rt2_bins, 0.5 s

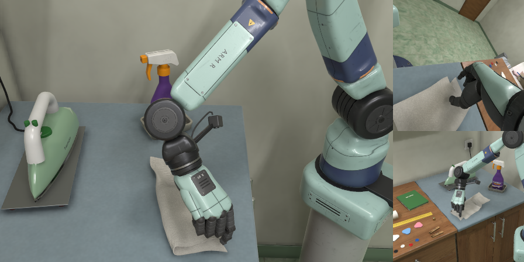R 79 434 35, 3 0 -100, -100 1 -3, 33, tips 15 14 124, 15 80 125, 7 43 75, -10 40 66, -21 39 60. Camera -288 812 635, 60 -56 -57, -68 -73 0

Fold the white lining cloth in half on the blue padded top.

0 128 128 121 128 128 129 168 128 128 128 128 128 128 128 128 128 128 128 128 128 128 128
